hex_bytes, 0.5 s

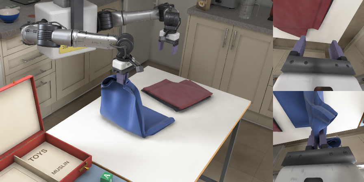R -2 741 1386, -2 100 -2, -58 -3 -81, 10. L 229 740 1771, 0 100 0, -82 0 57, 71. Base. Camera 969, 4 50 87, 100 -8 0

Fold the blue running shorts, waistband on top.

7FD42092A64D80B807EFB8008008008008008003F9800800800
